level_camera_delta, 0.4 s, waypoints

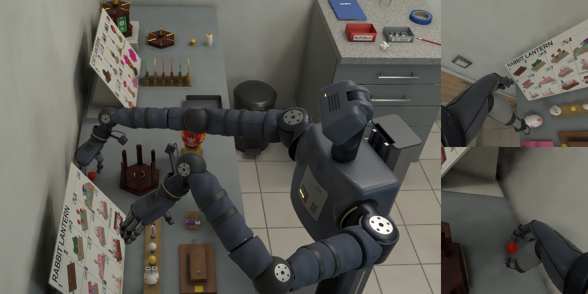R -375 1405 1344, 0 100 0, -70 0 -71, 42, tips 15 18 124, 23 75 125, 7 75 125, -10 40 66, -21 39 60. L -120 1087 866, 0 100 0, 94 0 35, 96, tips 15 12 123, 21 -106 124, 4 -106 125, -13 -107 122, -28 -104 102. Base. Camera 1429, 4 68 73, 100 -6 0

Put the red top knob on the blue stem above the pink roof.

R500500501500501500490t500505500i500495500m500495500r500500500l500500500 L500500500 B500500500
